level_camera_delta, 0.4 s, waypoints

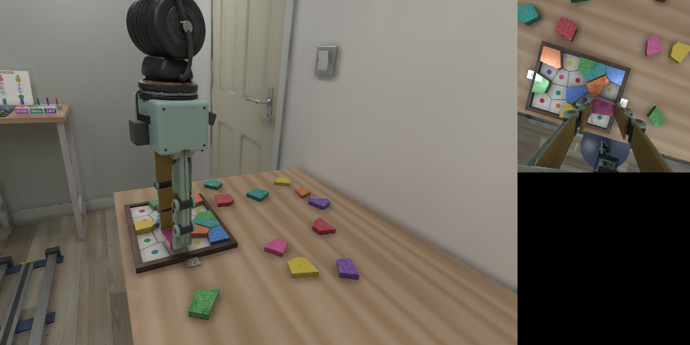R -139 301 455, 0 100 0, 61 0 -79, 56. Camera 356, 3 37 93, 100 -7 0

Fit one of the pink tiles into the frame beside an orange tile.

R502515501501501499497
